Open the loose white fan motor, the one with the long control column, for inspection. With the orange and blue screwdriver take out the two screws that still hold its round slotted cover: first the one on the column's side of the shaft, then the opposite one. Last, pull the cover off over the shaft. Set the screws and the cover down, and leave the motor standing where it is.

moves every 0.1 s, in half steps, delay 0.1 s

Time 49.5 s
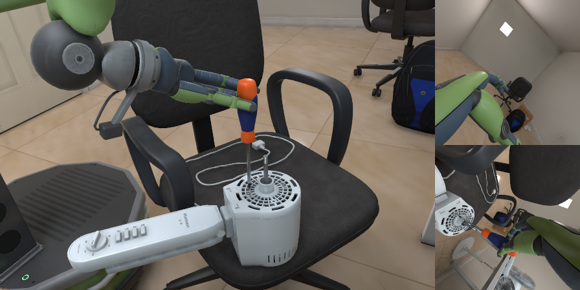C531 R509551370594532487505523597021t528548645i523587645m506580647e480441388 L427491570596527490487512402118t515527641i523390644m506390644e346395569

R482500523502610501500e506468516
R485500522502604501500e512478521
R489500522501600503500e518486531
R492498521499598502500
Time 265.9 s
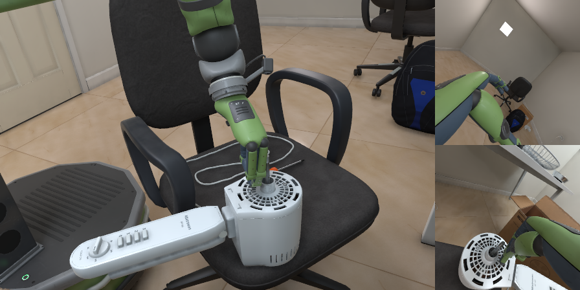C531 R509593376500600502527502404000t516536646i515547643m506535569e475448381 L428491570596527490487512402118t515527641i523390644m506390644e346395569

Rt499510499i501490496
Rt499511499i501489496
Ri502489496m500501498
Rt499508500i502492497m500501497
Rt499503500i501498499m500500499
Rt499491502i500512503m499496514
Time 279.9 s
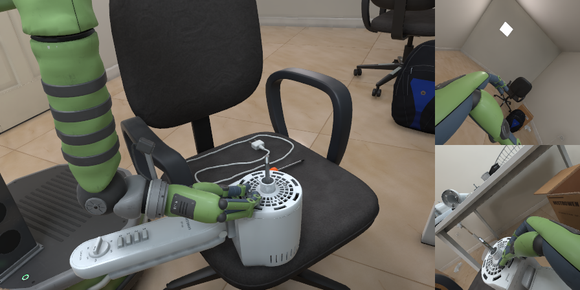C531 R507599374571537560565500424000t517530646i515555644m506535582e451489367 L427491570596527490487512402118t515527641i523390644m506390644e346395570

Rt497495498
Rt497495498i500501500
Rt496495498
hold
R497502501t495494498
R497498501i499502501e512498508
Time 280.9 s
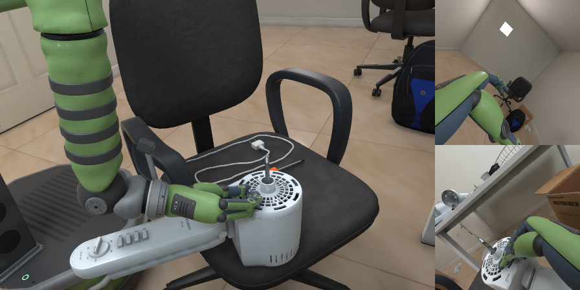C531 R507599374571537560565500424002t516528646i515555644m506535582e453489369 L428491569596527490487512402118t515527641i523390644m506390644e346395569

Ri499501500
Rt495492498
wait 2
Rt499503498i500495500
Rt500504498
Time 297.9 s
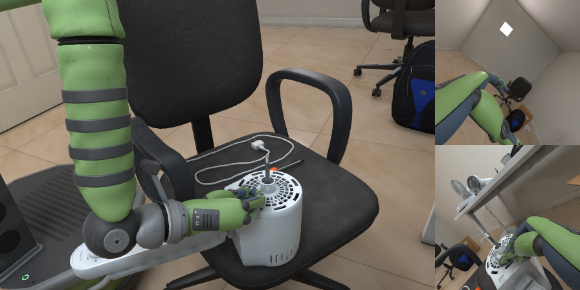C531 R507599374543537582589496455000t516533646i515552644m507532572e456496374 L427491569596527490487512402118t515527641i523390644m506390644e346395570

R501494503
hold
hold
hold
R501494503
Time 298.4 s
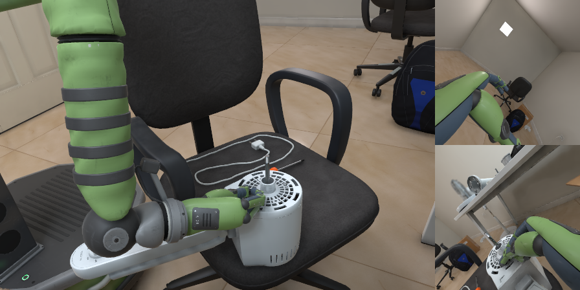C531 R507599374543537582589496455000t516534646i515552644m507532572e456495374 L427491569596527490487512402118t515527641i523390644m506390644e346395570

R501492503
hold
hold
Rt500512499i501490496m500501497
Rt498510499i501489496m500501497
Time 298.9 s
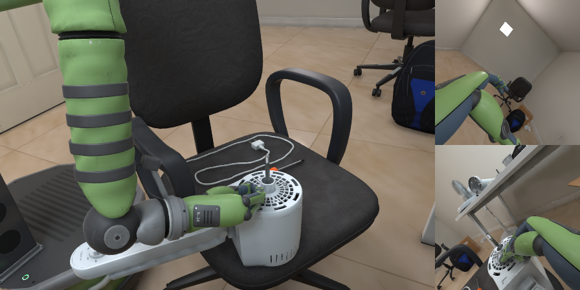C531 R507597375543537582589496456000t517537646i515549643m507532572e457494374 L427491570596527490487512402118t515527641i523390644m506390644e346395570

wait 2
R498498499t498508499i501491496m500501498
R496496498t498500500i501497498m500500502
R493496501500512500500t497492500i500504500m500500505
R491496505500526500500t498489500i500506500
R490496506498540499500i500505501m500500503
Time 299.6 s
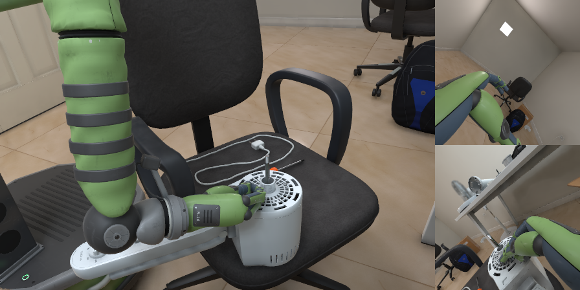C531 R507597374544537582589496455000t517536646i515550643m506532573e457494374 L428491569596527490487512402118t515527641i523390644m506390644e346395570

R490496506498546499500m500500503
R489500508500550500500
R490500506500548500500t498497500m501500503
R494500508500536500500
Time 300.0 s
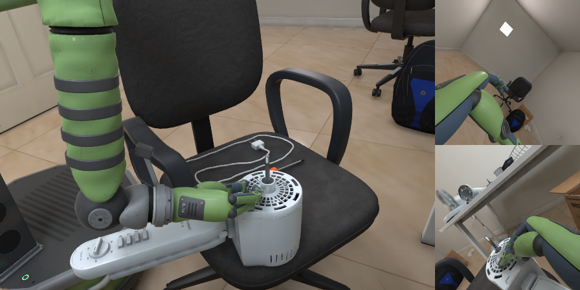C531 R507597375561537570576495435000t517529646i515555644m506531575e456489371 L427491569596527490487512402118t515527641i523390644m506390644e346395570

hold
hold
hold
hold
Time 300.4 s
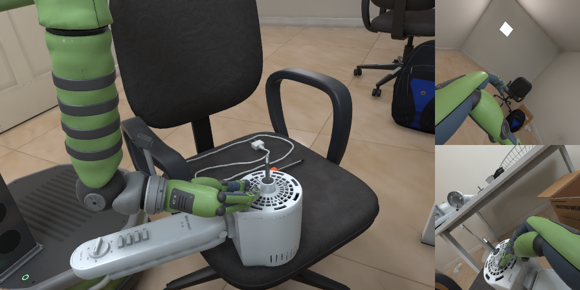C531 R507597375571538559565495424000t517529646i515555644m507530576e456488370 L427491570596527490487512402118t515527641i523390644m506390644e346395570

R501500498500488500500
R502502496500476500500
R504504495500468500500m500501503
R504504495500468500500
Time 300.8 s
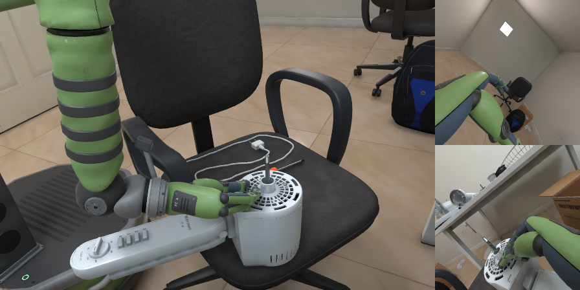C531 R507598375567538564570495429000t517529646i515555644m507530576e456489371 L427491570596527490487512402118t515527641i523390644m506390644e346395570

R502504496500476500500
R501502498500484500500t499498499
Rm500501503
hold
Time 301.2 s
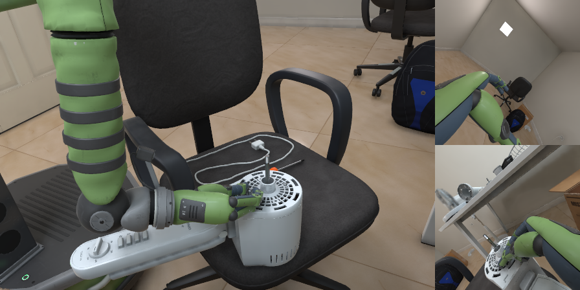C531 R507598375558537572579495439000t517529646i515555644m506530576e456491372 L427491569596527490487512402118t515527641i523390644m506390644e346395570

Rm500501503
hold
Rm500501503
hold
Rt498505499i500495500m500503504
R501498498m500503503
Rt498500500i500494500m500502502
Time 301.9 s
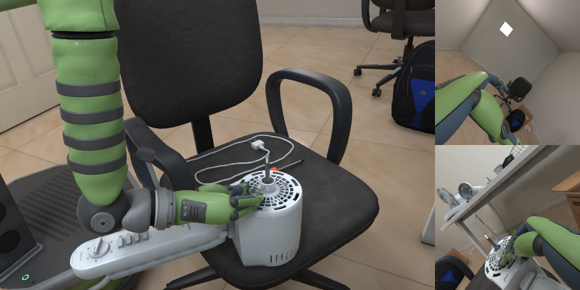C531 R507599375558538573579495439000t517532646i515555644m506531579e456491372 L427491570596527490487512402118t515527641i523390644m506390644e346395570

Rt498502500i500497498
Rm500501499
Rm500501498
Rm500501497
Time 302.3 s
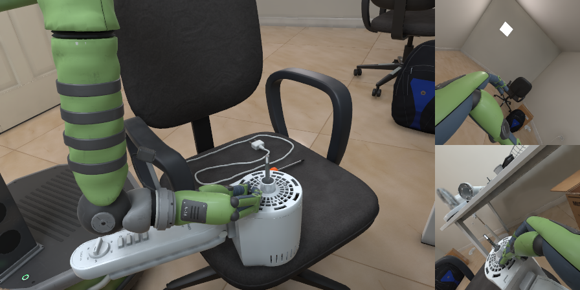C531 R507598375558538573579495439000t517532646i515552644m506533579e456491372 L427491570596527490487512402118t515527641i523390644m506390644e346395570

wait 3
R498500499
R498502499
hold
R498502499
R498502499
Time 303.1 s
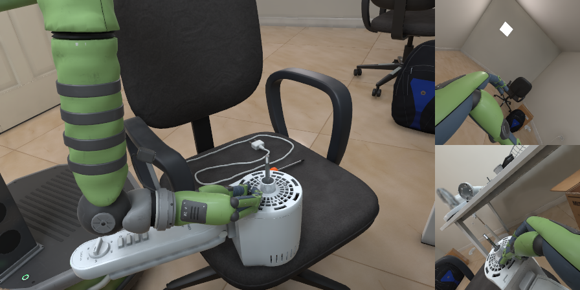C531 R507599375558537573579495439000t517532646i515553644m506533578e456492372 L427491570596527490487512402118t515527641i523390644m506390644e346395570

R498504499
hold
R500502500
hold
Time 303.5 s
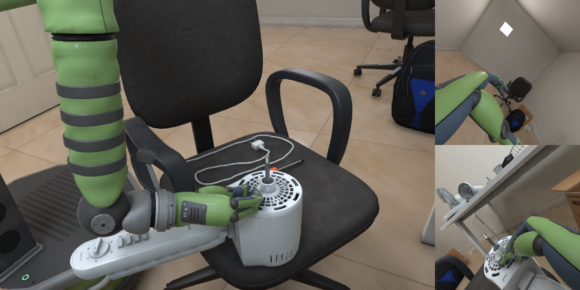C531 R507599375558537573579495439000t517532646i515553644m506533578e456492372 L427491570596527490487512402118t515527641i523390644m506390644e346395570

hold
R499500502
R499502502
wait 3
Rt498508500i500495499m501501498
Rt499513499i501490497m501500496
Rt499517499i502487495
Rt499517498m500500496
R501500503i501487494m500500496
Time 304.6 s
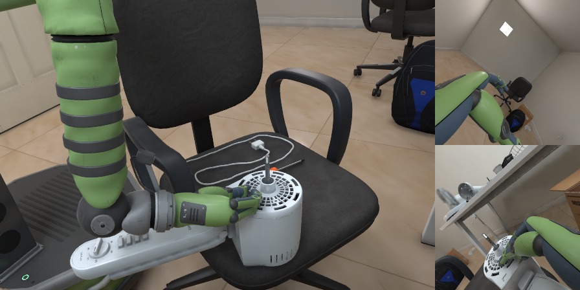C531 R507599375558537573579495439000t517534646i516552644m507533576e456493372 L427491570596527490487512402118t515527641i523390644m506390644e346395570

R501500503t499515498
Rm500500496
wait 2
R499494502m501500496
R498486504
R499478502
R499472502t499513499i502489495m500500496
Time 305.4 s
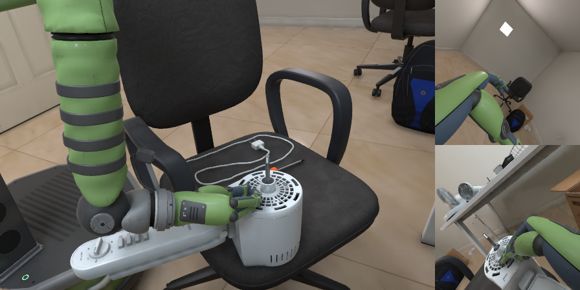C531 R507599375558538572579495439000t517534646i515552644m507532574e456492372 L428491569596527490487512402118t515527641i523390644m506390644e346395570

R497480501t498507499i502491496m500500496
Rt498506499i501491497m500500496
Rt498508499i501490497
Rt498511499i501488496m500501497
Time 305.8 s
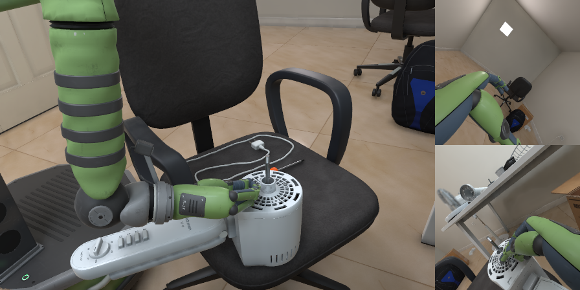C531 R507596375558538572579495439000t517539645i515549643m507532571e457488371 L427491569596527490487512402118t515527641i523390644m506390644e346395570

Rt499513498i502486494m500501497
Rt499514498
Rt499515498i502484494
R498488499496502505500t500525495i504476488m500501498
R496474500491504509500t500516497i503483492m500501496
R494456499486506515500t499508498i502490496
R492446498481508520500t499500499i501497499
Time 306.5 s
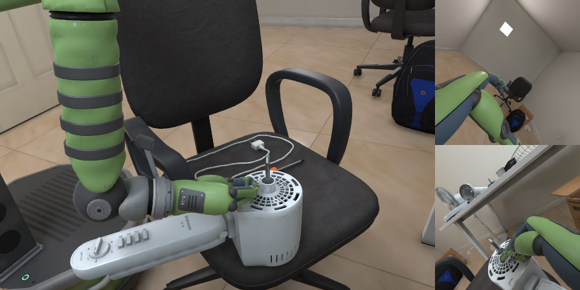C531 R507594375558541571579496438000t517540645i515549644m506534569e458486371 L427491569596527490487512402118t515527641i523390644m506390644e346395570

R492442498478508523500t499500499i500497499m500502499
R491444500480508523500t499499499i500497499m500502501
R493456501485506517500m500501503
Rm500500503
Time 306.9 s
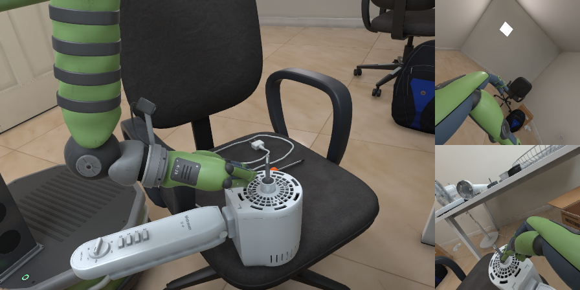C531 R506587374555554564576498435000t517540645i514551644m506535568e464469371 L427491570596527490487512402118t515527641i523390644m506390644e346395570

Rm500500503
Rm500500503
Rt499498499
hold
Rt501482501i503513501m498497507
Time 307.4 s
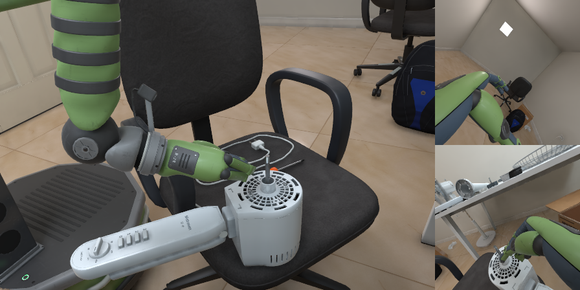C531 R505584374554558561575499434000t518540645i514551644m506533571e466464372 L428491569596527490487512402118t515527641i523390644m506390644e346395570

Rt501483501i504513500m498501512
Ri504514501m498502512
Rt500494500i505516501m500503513
Ri503517501m500504513
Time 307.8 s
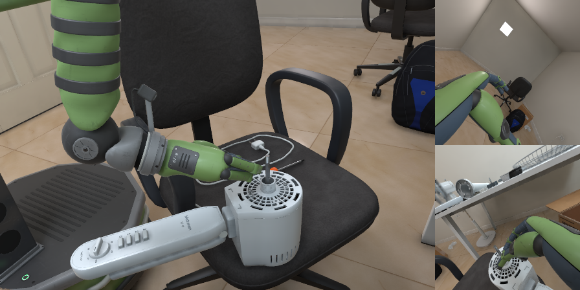C531 R505584374554558561575499434009t519526647i519566645m504534583e466464372 L427491570596527490487512402118t515527641i523390644m506390644e346395570

Ri503516500m501505513
Rt500499500i502516499m500507513
Ri502515498m500508513
Rt499500500m500509512
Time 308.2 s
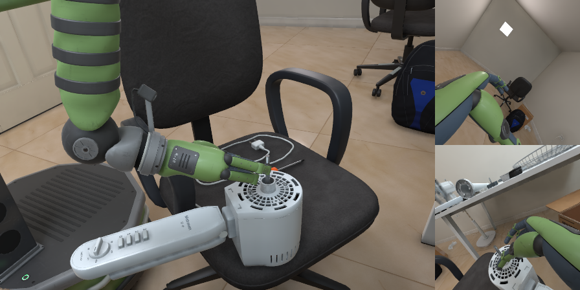C531 R505584374554558561575499434024t519525647i522587645m505540601e466464372 L427491570596527490487512402118t515527641i523390644m506390644e346395570

Rm501511512
Rm500512511
Rm500513511
Rm500514510
